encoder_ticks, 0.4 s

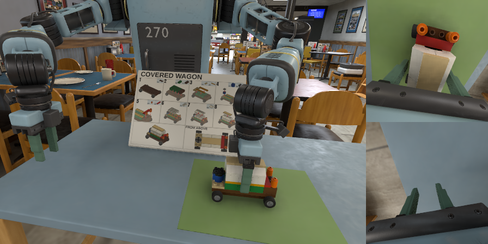R joints 84 29 -85 61 -104 76 -54, 583 -250 113, 1 -1 -100, -100 5 -1, 40. L joints 83 31 -96 64 -101 66 -57, 551 260 55, 1 0 -100, 100 -5 1, 82. Torso joints 486. Base. Camera 1044 137 401, -92 -7 -37, -9 100 2
3005,2376,1076,2743,863,2916,1433,40,2992,2406,957,2780,904,2799,1404,82,486,0,0,2048

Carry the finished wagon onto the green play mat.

3004,2376,1076,2742,863,2916,1433,40,3032,2439,966,2848,911,2845,1429,82,486,0,0,2048
